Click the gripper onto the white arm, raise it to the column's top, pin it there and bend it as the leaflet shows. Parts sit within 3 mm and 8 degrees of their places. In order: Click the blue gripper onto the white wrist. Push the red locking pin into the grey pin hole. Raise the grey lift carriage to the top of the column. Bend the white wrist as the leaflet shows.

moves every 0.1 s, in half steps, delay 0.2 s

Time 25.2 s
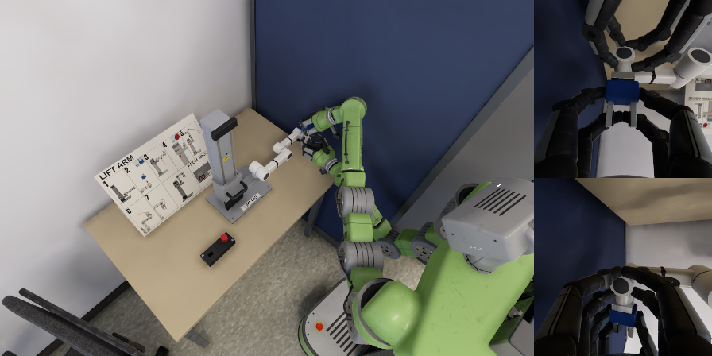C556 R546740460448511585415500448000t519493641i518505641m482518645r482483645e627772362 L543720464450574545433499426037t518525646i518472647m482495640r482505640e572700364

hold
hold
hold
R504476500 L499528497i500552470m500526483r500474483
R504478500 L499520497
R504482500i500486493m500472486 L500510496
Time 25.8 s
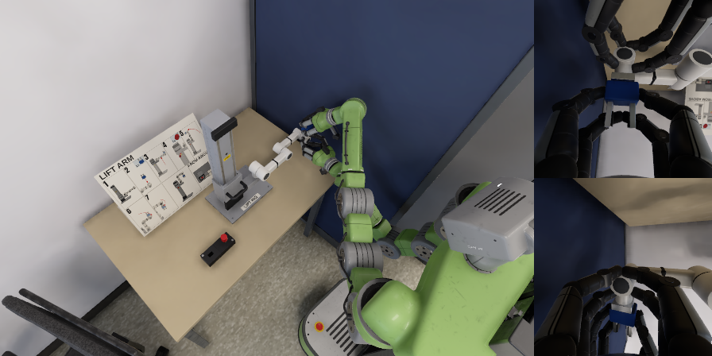C556 R546740460448512585415500448000t520493641i518506641m482518645r482484645e627772362 L543721464450574545433500426037t517525646i518472647m482495640r482505639e572701364

R504488500 L500500496
R504490500 L500490496500500500500
R504492500 L500482496
L500482496
Rr500527487 L500484496i500551471m500525484r500475484
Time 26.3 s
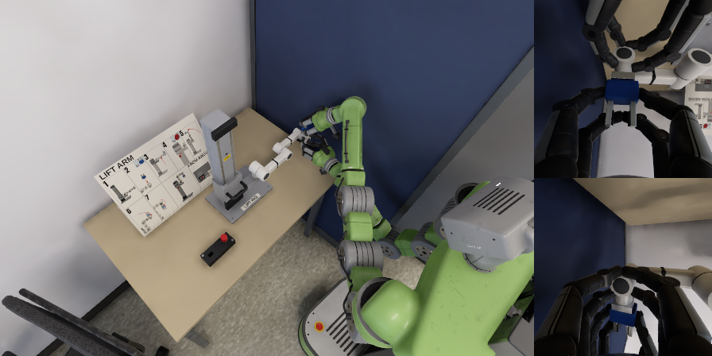C556 R546740460448511585415500448000t520493641i518505640m482518645r482483645e627772361 L543721465450575543433499426037t518525646i518472647m482495640r482505640e572699364

Rt499506497m500471486
Rr500527486
hold
hold
R504500500i500487493m500472486r500526487 L502492497t500472488i500540482m500519489r500481489
Rt499499500i500495498m500480492r500518492 L502494497t500490497i500515496m500507497r500493497
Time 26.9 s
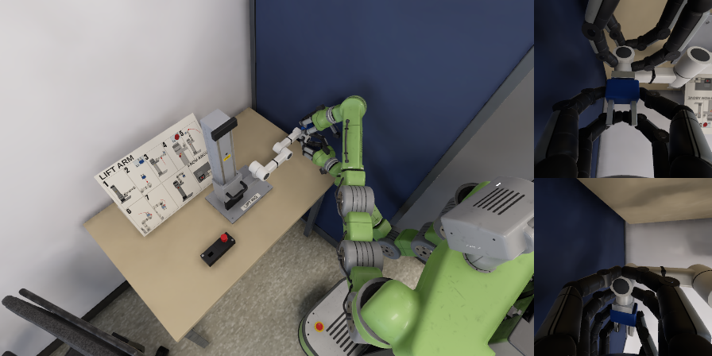C556 R546739460448510585415500448000t519493641i518505640m482518645r482483645e627772361 L542720464450575544433499426037t518525646i518472647m482495640r482505640e572699364

R504502500t499488504i500511504m500497499r500501499 L502496497t500501500i500500501m500500501r500500501
Rt499480505i500523506m500509501r500489501 L500500496t500501500i500499500m500499500r500501500
Rt500478506i500525506m500511502r500487502 Lt500501500i500498500m500499500r500501500
Rt500487502i500519503m500510501r500486502 L500502496t500501499i500498499m500499499r500501499
Rt500496501i500507501r500494501 L508498488t500505499i500495499m500492501r500508501
Ri500501500m500501500r500499500 L517490480t500510500i500492500m500479504r500522504
Rt500501500 L530480467t500508501i500495500m500477505r500523505e515512488
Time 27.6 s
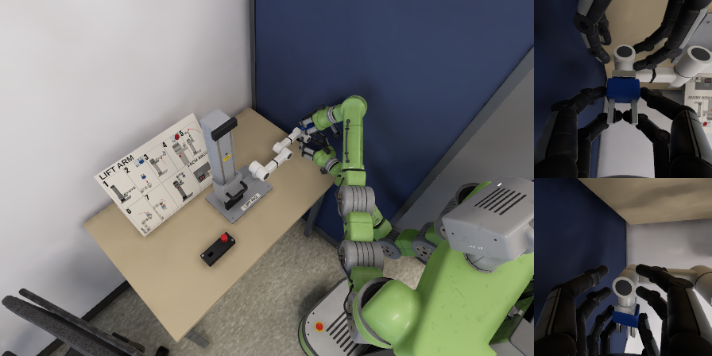C556 R547740461449510585414500448038t518472647i518526646m482527646r482473646e627772361 L543719465450574544433499426043t518529647i518470647m482492641r482507641e572699364

L542472456t500503501i500499500m500479504r500521504e520514484
R500498496m500499500r500501500 L538472448t500498500m500486502r500513502e518518479
R502498494 L523482449m500494501r500505501
R510498488 L497496446497498498500m500499500
R521500478 L474508436
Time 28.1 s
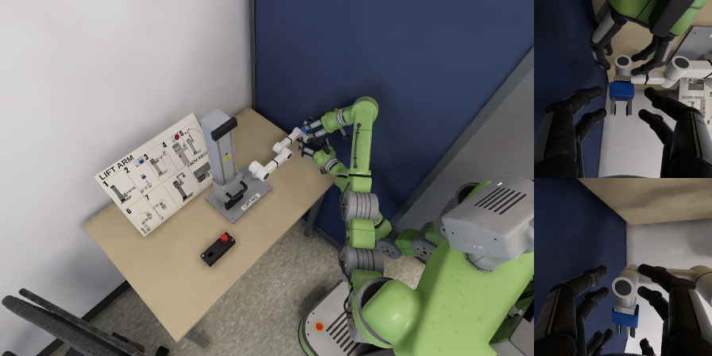C556 R547740461449510585414500448043t518471647i518530647m482529647r482470647e627772361 L550714456450574545433499426056t518537647i518464647m482466647r482534646e576704360

R531498463501500498500 L455514419495498497500
R535494449503498495500 L444518402494498494500m500501500
R522488436507492485500 L438522396494498494500
R501484427511484476500 L434524396493496496500t500497500i500503500m500503500r500497500
R476478416517476463500 L428526397492496495500t500495500i500505500m500505500r500495500
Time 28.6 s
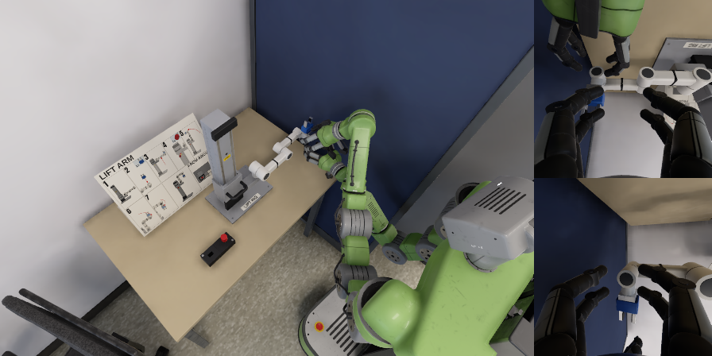C556 R552739455449510585414501448043t518471647i518530647m482529647r482471647e633774356 L545715441452576543433500426055t518535647i518465647m482464647r482535647e571716351

R457478408520472454500t500503500i500497500m500497500r500503500 L424528399491496492500t500495500i500505500m500505500r500495500
R444476405522468447500t500505500i500495500m500495500r500505500 L423530401491496492500i500505499m500505499r500495499
R436476404523466446500t500501500i500499500m500499500r500501500 L422530403491496492500t500489497i500517496m500517496r500483496
R431478408524466444500t500508498i500489497m500489497r500511497 L418530405491496492500t500497499i500505499m500504499r500495499
R425484414524466444500t500502500i500498500m500498500r500502500 L417532407491496492500t500501501i500497501m500497501r500503501
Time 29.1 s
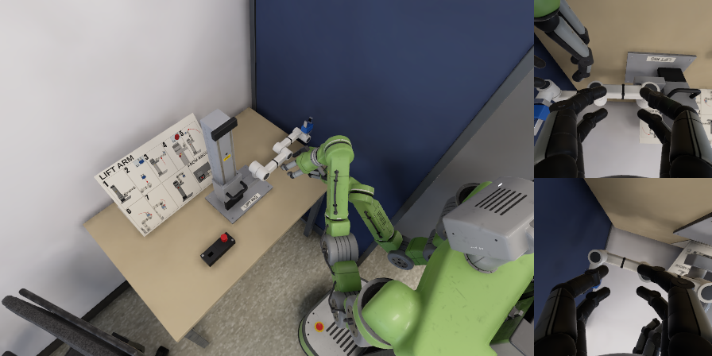C556 R548735434438517577430532436040t518472647i518528647m482528647r482472647e634773352 L527721415456580540434501425046t518531647i518469647m482469647r482531647e561727335

R419488419523466446500t500506498i500492498m500492498r500508498 L415534410491496492500
R413492425521466445500t500498501i500503501m500503501r500497501 L411536412489496491500
R408494432521466445500e398458511 L410538414490496489500t500501500e462504452
R402496437523466446500 L410538418490496489500
R396502443523466446500m500502501 L409538420490496489500
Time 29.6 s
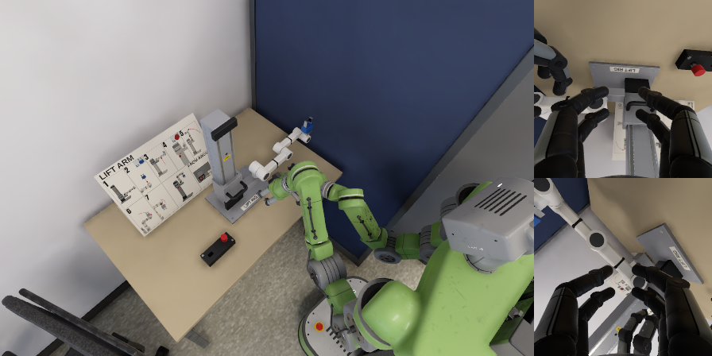C556 R526732410431538561482573434025t518479645i518520645m482520645r482480645e617766355 L504730389461586533436500423041t518529647i518472647m482471646r482528647e550732321

R394504446520466446500 L407536423490496489500
R404506457517470454500e442460498 L409538427492498490500e459494471
R421506468514476464500e429448495 L413536435492498490500
R450504482509486475500 L429530447493496493500
R472500492506492487500 L445522460493496496500
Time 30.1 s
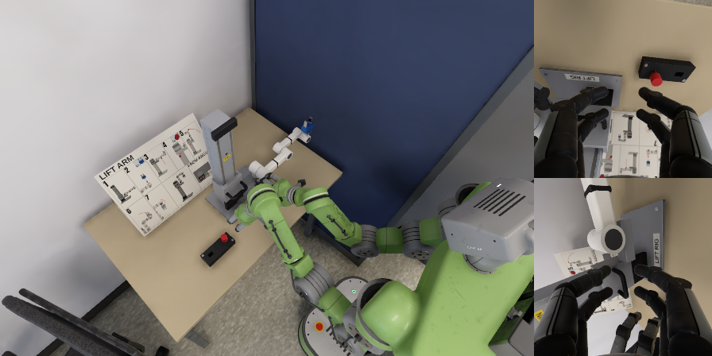C556 R499734396437559551536580452032t518476647i518524646m482524647r482476646e592752355 L480741369470592525438501422042t518529647i518471647m482471646r482529647e540733311

R491500496502496497500 L466512476497498498500
R500498500 L483506486
L494502494
hold
hold
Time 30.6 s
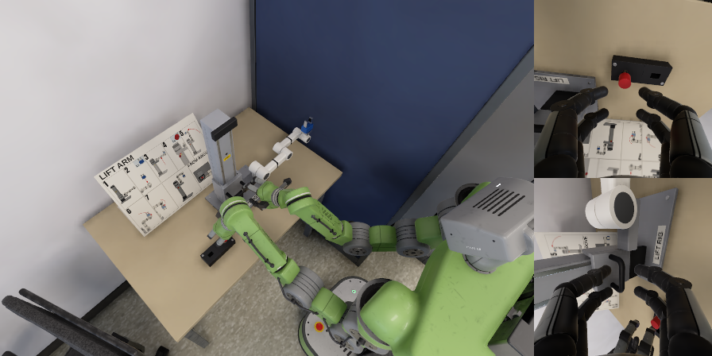C556 R491735393442564550549577459032t518476647i518524646m482524647r482476646e584746354 L466747360474594521439501420042t518529647i518471647m482471646r482529647e533732309

hold
L503498499498500499500
hold
R503498502
hold
hold
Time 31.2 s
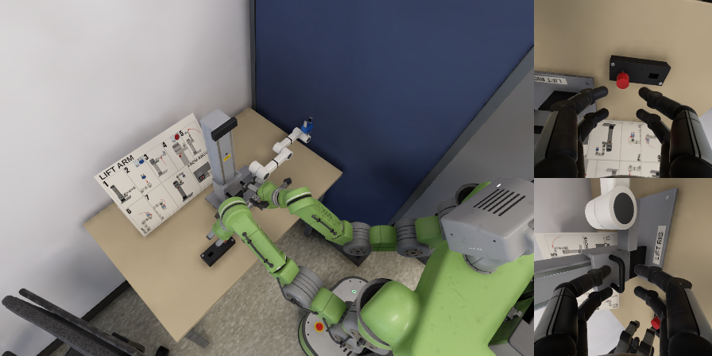C556 R491735393441564550549577459032t518476647i518524646m482524647r482476646e585746354 L466747360474595520440501420042t518529647i518471647m482471646r482529647e532732309

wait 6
R497502501 L502504501
R491506503 L501512503
R479514508 L496526507
R469522511t500503500i500498500m500497500r500502500 L492538509499500502500
R463526514t500505500i500496500m500495500r500504500 L491544511
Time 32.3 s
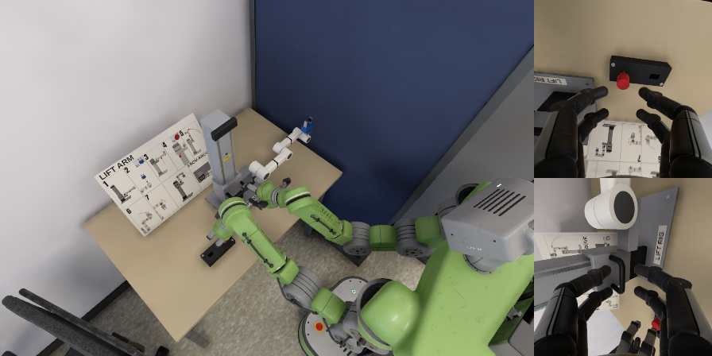C556 R490735394441564550549577459032t518476647i518524646m482524647r482476646e584746354 L466748360475595520440501420042t518529647i518471647m482471646r482529647e532733309

R460528515t500505500m500495500r500504500 L492540509t500497500i500503500m500502500r500497500
R466522512t500505500i500496500m500495500r500504500 L496528507t500492500i500508500m500508500r500492500
R476516508t500505500i500496500m500495500r500504500 L498516503t500488500i500512500m500512500r500488500
R490508505t500505500i500496500m500495500r500504500 Lt500488500i500512500m500512500r500488500
R498500503t500505500i500496500m500495500r500504500 L503500499t500498500i500505500m500505500r500496500
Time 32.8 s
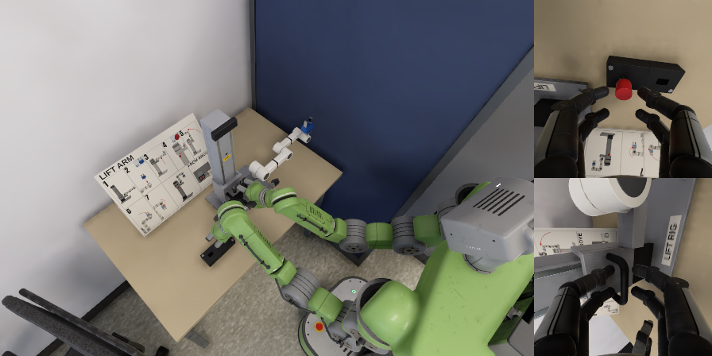C556 R480742397442564550549576458022t518482647i518520646m482519647r482480646e581744356 L463758362474595520440500420036t518526647i518474647m482473646r482526647e532739310

Rt500505500i500496500m500495500r500504500 Lt500490496i500515494m500514495r500486494
Ri500496500m500495500r500504500 Lt500477488i500532482m500529484r500470483
Ri500496500r500504500 Lt500466480i500544470m500540472r500459472
Ri500496500r500504500 Lm500531478r500469478
Rt500502499i500498499m500497499r500502499 Lt500466480i500545470m500531478r500469478
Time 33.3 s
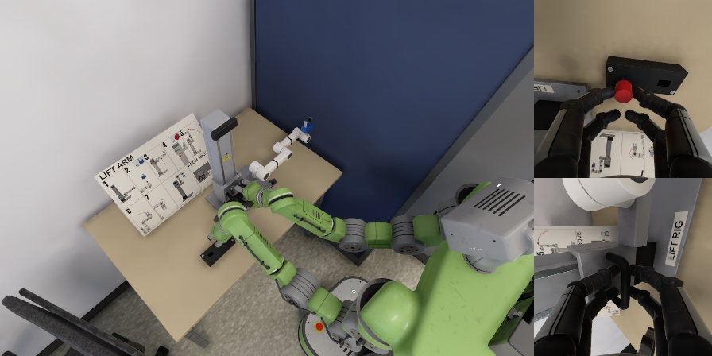C556 R479743398441564550549577459010t518489647i518515646m482513647r482485646e580743356 L463759362474595520440500420019t518518646i518483646m482489644r482510644e532740310

Rt500505498i500494498m500492497r500506498 Lr500470479
Rt500499500i500498500m500499500r500502500
Rt500498501i500499501m500502501
Rr500499501
hold
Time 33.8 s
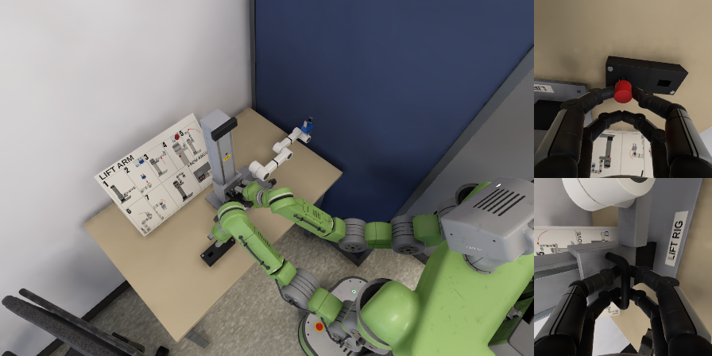C556 R479743398441564550549577459000t518493646i518509645m482506645r482491645e580743356 L463759362474595520440500420016t518516645i518483645m482494641r482504641e532740310

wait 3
L503496502
hold
hold
L504498500
hold
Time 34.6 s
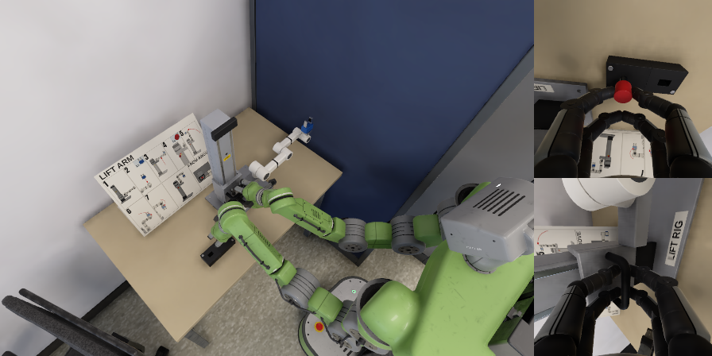C556 R478743398441564550549577459003t518490647i518509646m482509647r482491646e580743356 L463759363474595520440500420016t518516645i518483645m482494641r482504641e532739310

L504494500
L504486500
L503472502
R503494499 L503458502
R503484499 L504448500
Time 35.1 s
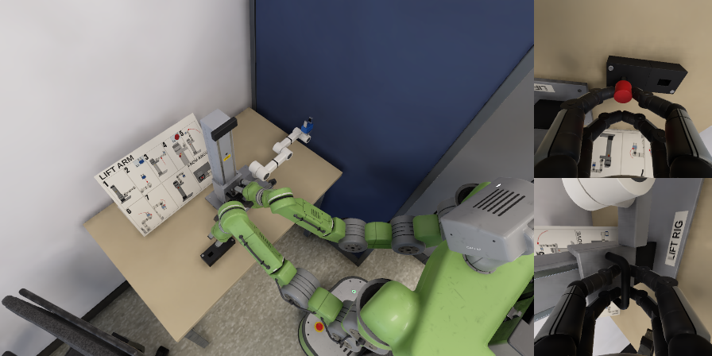C556 R478743398441564550549577459003t518490647i518509646m482509647r482491646e580743356 L463758363474595520439500420017t518516645i518483646m482494641r482504641e532739310

R503470499 L504444498
R502452501 L508448495504500505500
R503426499 L515452491510500511500
R504398498i500491497m500491497 L527452487516500520500
R508374495i500481494m500482494 L542442482524502530500
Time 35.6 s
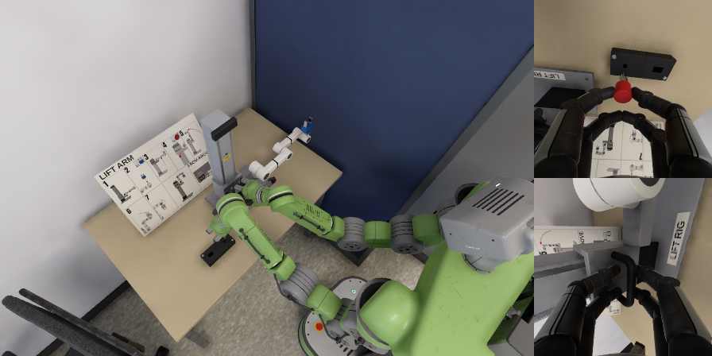C556 R478741398442565549550576458011t518490647i518518649m482517649r482491646e579741356 L463747363473594521439500420016t518516645i518483646m482494641r482504641e531732311

R509368494i500476492m500476492 L554436482532504539500
R508372495i500472491m500473491 L555434488536504544500
R508376495i500470489m500471489 L553434498537504545500t500468481i500545470m500531479e556562465
R507378497i500469488m500469488 L550432508537504545500
R507380497i500468487m500469487 L546432517540504545500
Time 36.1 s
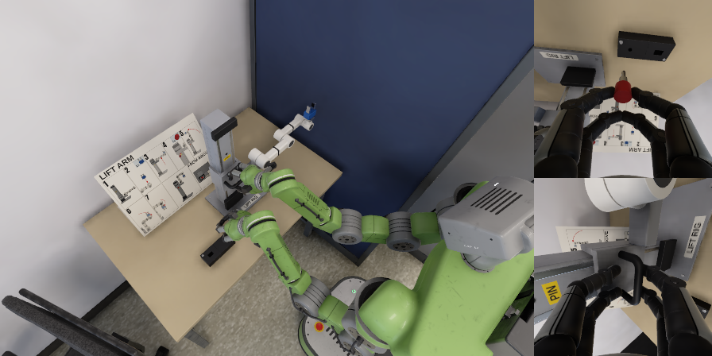C556 R478719399441564550549577459020t518490647i518526651m482526651r482491646e572728357 L471734360452579539438501422016t518516645i518483646m482494641r482504641e542744304

R507380497i500468486m500469486 L542430527539504546500
R504390498i500469486m500470486 L538432536539504546500
R503402499i500470486m500471486 L535434546539504546500
R503418499i500472486m500472486 L531434555541504548500i500544471r500471479
R506430499i500473487 L527434565541504548500
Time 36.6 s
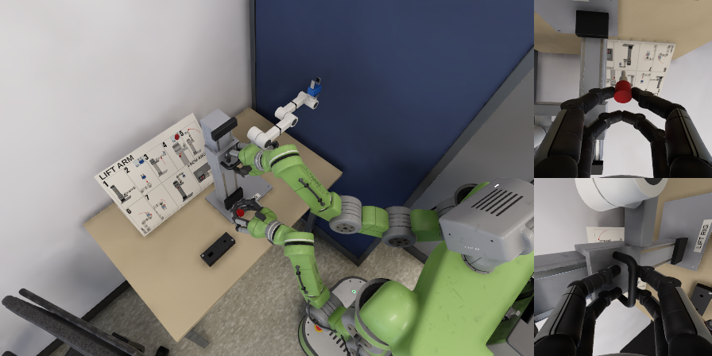C556 R478691398442564550549577459008t518490647i518514647m482514647r482491646e566707358 L482713366429532562435502424016t518516645i518483646m482494641r482504641e554759298

R506442499 L524436570539504546500
R506452499 L520442572535504542500
R507464497i500481490m500481490 L513454565528504534500
R507468497 L503468552518504524500
R508468495i500481490m500481491 L495480537510502514500
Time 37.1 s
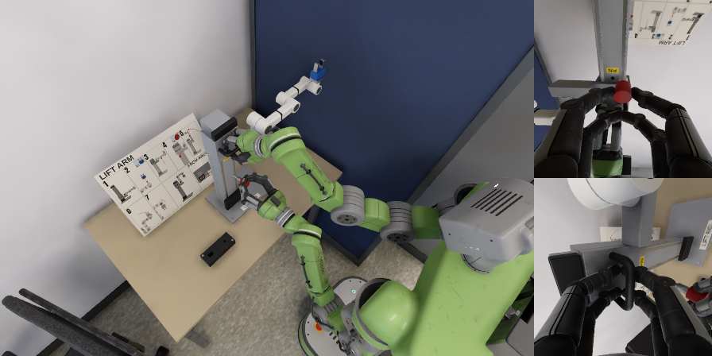C556 R477678399441564550549577459000t518490647i518505645m482505644r482490646e565695359 L487697380427485567432501426016t518516645i518483646m482494641r482504641e558767299

Ri500480490m500480491 L492488523
Ri500479489 L492494512
Ri500479489m500479490 L498496503
L503496499
Rm500478489 L506496499
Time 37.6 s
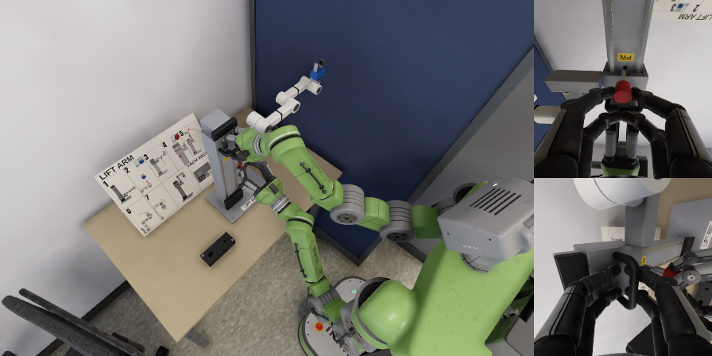C556 R477677399441564550549577459004t518490647i518510647m482510647r482490646e565694359 L486691392431468565431500427016t518516645i518483646m482494641r482504641e556767305

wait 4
Ri500477488 L508494495
Rm500477488
L509494497
hold
L507496497
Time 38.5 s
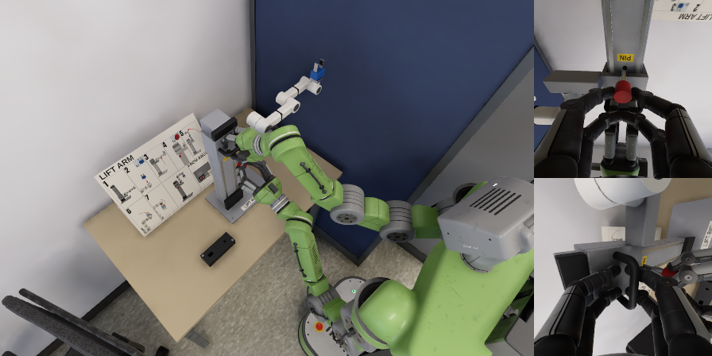C556 R477677399441564550549577459004t518490647i518510647m482510647r482490646e565694359 L486690392431468565431500428016t518516645i518483646m482494641r482504641e555767305

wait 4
Rm500477488
hold
L504496498502500501500
Ri500477488 L500496500
L496496502501500503500
Ri500477487 L495496504
L494498506
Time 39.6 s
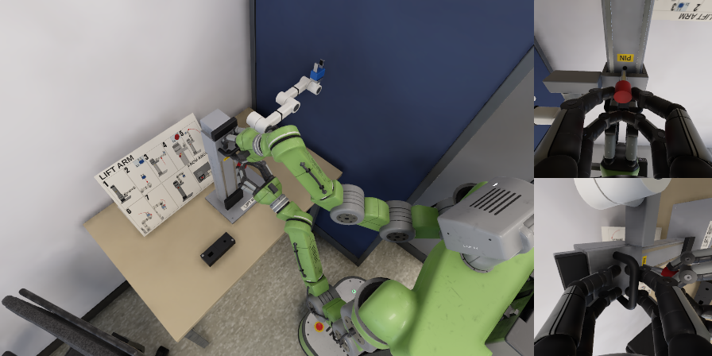C556 R477677399441564550549577459004t518490647i518510647m482510647r482490646e565694359 L485691392431467565431500427016t518516645i518483646m482494641r482504641e555767305

R510474495 L496496507502500501500
Rm500477488 L496496507
Ri500477488 L497496505
L498496503
hold
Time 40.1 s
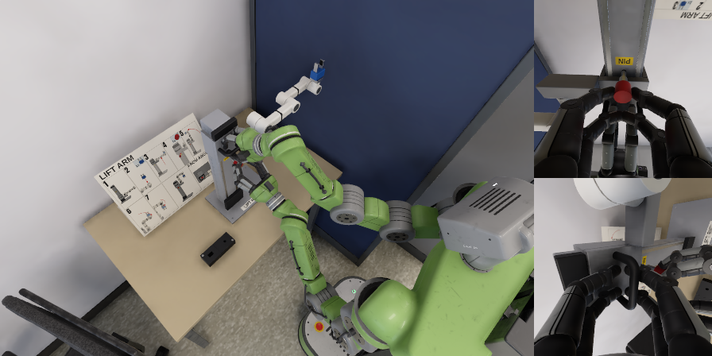C556 R477677399441564550549577459004t518490647i518510646m482510646r482490646e565694359 L482691394432466565431500427016t518516645i518483646m482494641r482504641e554766307

hold
hold
L503494499
L500494504
L494496510
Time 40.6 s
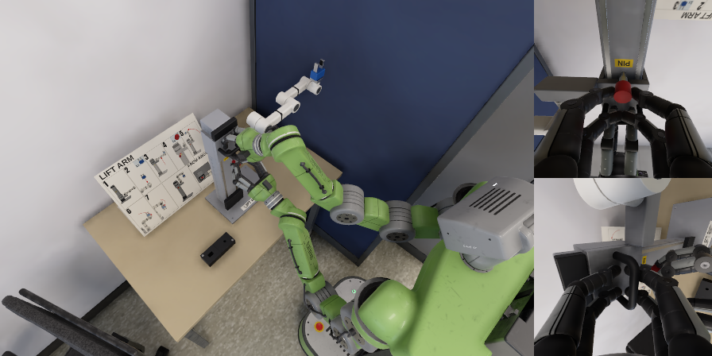C556 R477677399441564550549577459003t518490647i518510646m482510646r482490646e565694359 L481691395432466565431500427016t518516645i518483646m482494641r482504641e553766307

L489498514
Ri500477489 L485496516
L485496516
L484498518i500545470m500532477r500470478
L488498516
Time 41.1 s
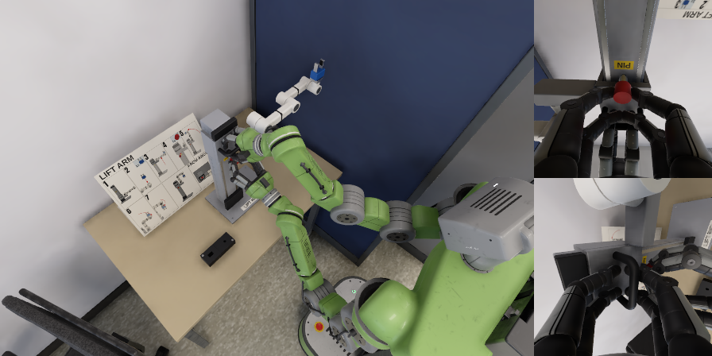C556 R477677399441564550549577459004t518490647i518510646m482510646r482490646e565695359 L479691397432466565431500427016t518515645i518483645m482494641r482504641e552765309

Rm500477488 L492498512
hold
Ri500476488 L496498507
L500498504
L504498500
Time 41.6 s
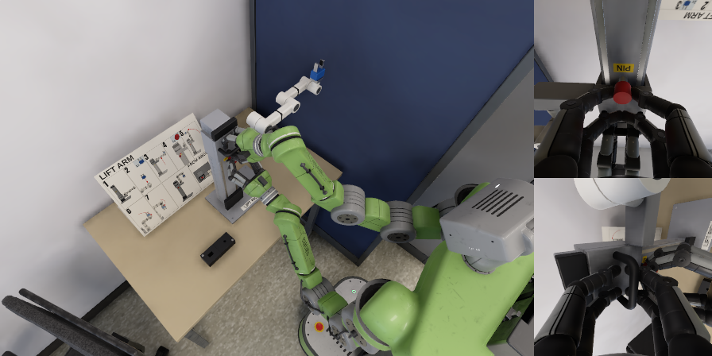C556 R477677399441563550549577460004t518490647i518510647m482510646r482490646e565695359 L478691398432467565431500427016t518515645i518483645m482494641r482504641e551765311

L509498497
L510496495
hold
Ri500476487m500476487
hold
